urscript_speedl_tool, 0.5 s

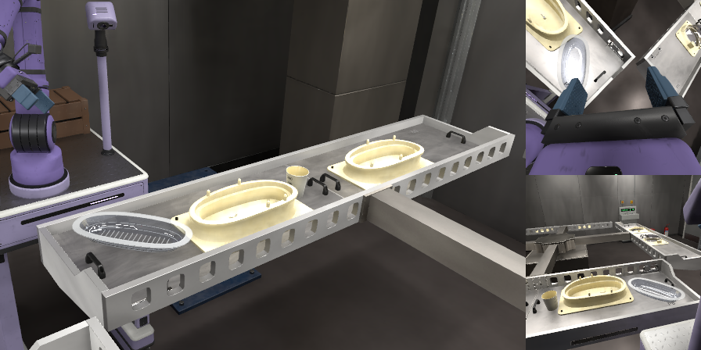R -540 484 1279, 77 58 -28, -1 -43 -90, 94. Camera 1850, 3 45 89, 100 -7 0

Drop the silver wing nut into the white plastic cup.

speedl(in_tool([0.062, -0.058, 0.192, 0.27, 0.00, -0.06]), a=5)
rq_move(0)
